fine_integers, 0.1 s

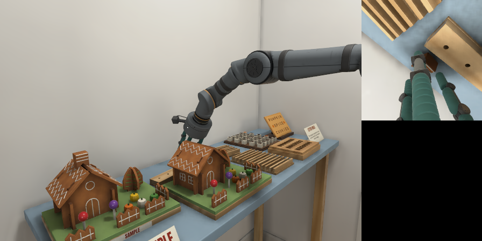R 874 -109 40, 56 -6 -83, -83 6 -56, 53. Base. Camera 146 572 381, 72 -66 -19, -68 -73 -4
87368,-10926,4044,-18177,19765,-6231,5342,0,0,0

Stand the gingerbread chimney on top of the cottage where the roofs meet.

87868,-10900,3344,-18169,19742,-6265,5341,21,5,-1
